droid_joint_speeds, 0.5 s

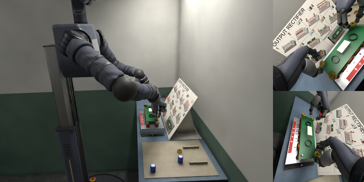R joints 57 35 -95 99 49 -37 14, 453 -32 965, 0 -2 -100, 47 88 -2, 17, tips 15 30 124, 25 62 125, 6 62 126, -10 43 56, -22 42 51. L joints 15 48 -49 115 19 -57 40, 446 184 977, 0 0 -100, -95 32 0, 29, tips 14 -25 124, 24 -69 125, 6 -69 125, -10 -40 66, -22 -39 60. Torso joints 923. Base. Camera 369 -1039 1475, -3 95 -32, 100 2 -4

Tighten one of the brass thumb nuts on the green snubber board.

[-0.02, -0.02, -0.01, -0.05, -0.01, 0.03, -0.01, 0.98, 0.000, 0.000, 0.000, 0.000, 0.000, 0.000, 0.000, 0.000, 0.000, 0.000, 0.000, 0.000, 0.000, 0.000, 0.000, 0.00, 0.00, 0.00, 0.00, 0.00, 0.00, 0.00, 0.69, 0.000, 0.000, 0.000, 0.000, 0.000, 0.000, 0.000, 0.000, 0.000, 0.000, 0.000, 0.000, 0.000, 0.000, 0.000, 0.000, 0.000, 0.000, 0.000]
